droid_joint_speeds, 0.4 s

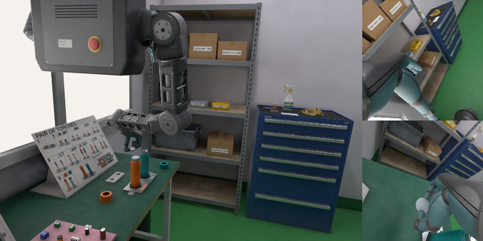R joints 11 8 -69 89 -24 -86 92, 355 33 109, 0 1 -100, 93 -37 0, 16, tips 17 24 107, 17 68 108, 6 44 65, -10 41 58. L joints 62 -5 -6 73 19 -101 -18, 681 99 589, 0 1 -100, -82 58 0, 96, tips 15 12 123, 21 -106 124, 4 -106 125, -13 -107 122. Torso joints 554. Base. Camera -742 -505 563, 94 24 -22, 26 -97 4

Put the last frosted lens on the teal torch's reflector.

[-0.24, 0.44, 0.06, 0.74, -0.05, -0.35, 0.07, 0.98, 0.000, 0.000, 0.000, 0.000, 0.000, 0.000, 0.000, 0.003, -0.001, 0.000, 0.000, 0.000, 0.00, 0.00, 0.00, 0.00, 0.00, 0.00, 0.00, 0.00, 0.000, 0.000, 0.000, 0.000, 0.000, 0.000, 0.000, 0.000, 0.000, 0.000, 0.000, 0.000, 0.001, 0.000, 0.000, 0.000]
